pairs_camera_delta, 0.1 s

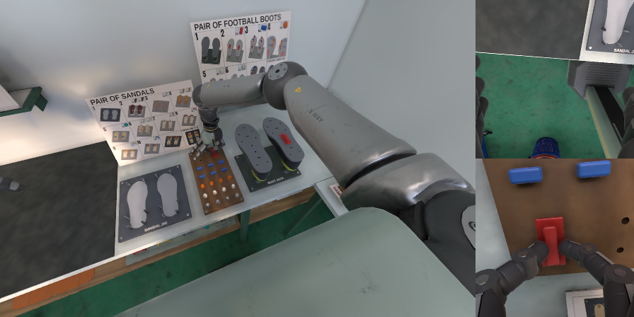R -114 -36 827, -4 60 80, -94 26 -24, 8, tips 0 -14 144, 23 96 135, 0 11 146, -23 96 135. L -539 79 349, 0 60 80, 93 -29 22, 126, tips 0 76 145, 23 -74 147, 0 -74 147, -23 -74 147. Base. Head -21 53. Camera 660, 0 -60 -80

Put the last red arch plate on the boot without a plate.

R: position x=+1 y=+0 z=+0 rotation rx=+0.0 ry=+0.1 rz=+0.0 grip=-8 thumb thumb_x=+0 thumb_y=+24 thumb_z=-12 index index_x=+0 index_y=-4 index_z=+3 middle middle_x=+0 middle_y=-35 middle_z=-23 ring ring_x=+0 ring_y=-4 ring_z=+3 | L: position x=+0 y=+0 z=+0 rotation rx=-0.1 ry=+0.0 rz=+0.0
